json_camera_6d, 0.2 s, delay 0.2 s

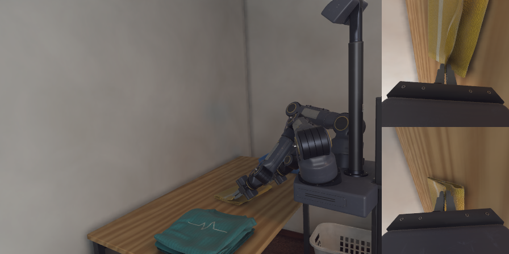R 430 318 1719, -48 59 64, 50 79 -35, 4. L 233 357 1548, -48 59 65, 50 79 -35, 4. Base. Camera 1404, -8 -99 -15
{"right": {"position": [0.430, 0.318, 1.719], "rotation": [0.717, -0.155, 0.679, 0.503, 0.790, -0.351], "gripper": 0.004}, "left": {"position": [0.233, 0.357, 1.548], "rotation": [0.717, -0.160, 0.678, 0.504, 0.791, -0.347], "gripper": 0.004}, "base": [0.000, 0.000, 0.000]}

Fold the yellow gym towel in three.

{"right": {"position": [0.433, 0.311, 1.715], "rotation": [0.722, -0.166, 0.671, 0.505, 0.790, -0.348], "gripper": 0.032}, "left": {"position": [0.236, 0.351, 1.544], "rotation": [0.718, -0.152, 0.679, 0.498, 0.794, -0.349], "gripper": 0.032}, "base": [0.000, 0.000, 0.000]}
